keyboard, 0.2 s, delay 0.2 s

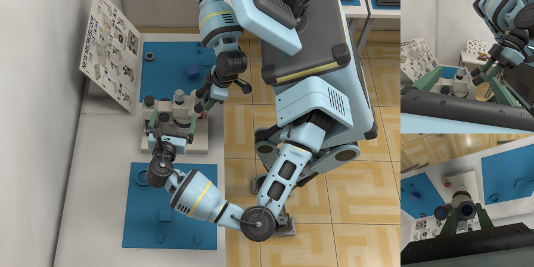R 33 1324 992, -32 95 3, -3 3 -100, 39. L -70 1277 897, 18 8 98, 98 0 -18, 110. Base. Camera 1585, 1 84 55, 100 -1 0

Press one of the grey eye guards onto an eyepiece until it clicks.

R> w1 z12
